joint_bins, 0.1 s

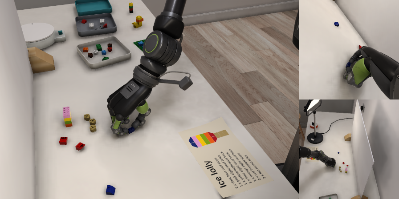R joints 116 17 35 97 61 23 -97, 538 11 -1, 0 0 -100, 92 38 0, 6, tips 18 34 97, 21 62 97, 7 50 65, -12 46 60, -25 44 55. Torso joints 672. Camera 581 559 520, -13 -78 -61, -98 18 -1

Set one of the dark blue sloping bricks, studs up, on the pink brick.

131 128 127 130 131 128 127 0 128 128 128 128 128 128 128 128 128 128 128 128 128 128 128 128
